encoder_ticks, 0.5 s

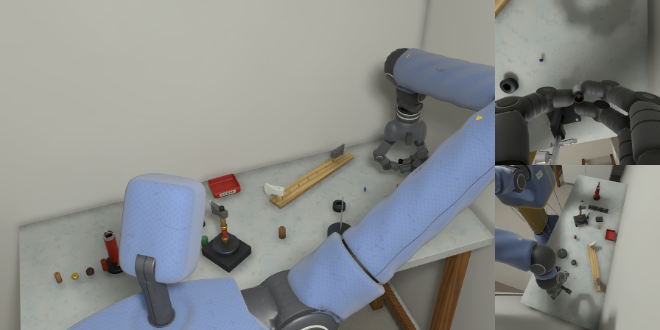R joints -3 125 -13 104 -63 28 -143, 548 -751 112, 1 0 -100, -33 -94 0, 3, tips 0 -15 158, 15 14 161, -15 7 158. Torso joints 542. Base. Camera -548 7 1211, 74 -21 -64, -32 -95 -5
2011,3465,1896,3235,1326,2372,426,3,0,-15,158,15,14,161,-15,7,158,542,0,0,2048

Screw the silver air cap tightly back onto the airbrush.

2176,3540,1812,3372,1314,2416,232,0,0,-12,156,15,8,158,-15,7,158,542,0,0,2048
